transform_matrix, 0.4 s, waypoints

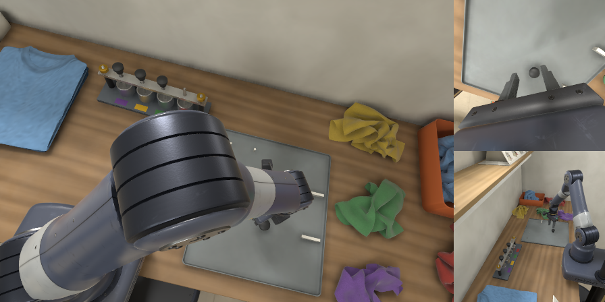R 308 -359 98, 0 1 -100, 73 -68 -1, 48. Base. Camera 140 -228 812, 39 1 -92, 28 -95 11
matrix: 0.685 0.729 0.004 0.308 0.729 -0.685 0.012 -0.359 0.011 -0.005 -1.000 0.098; gripper: 0.048
base: 0.000 0.000 0.000

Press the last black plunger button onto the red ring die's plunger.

matrix: 0.673 0.740 0.002 0.289 0.739 -0.673 0.007 -0.386 0.007 -0.003 -1.000 0.068
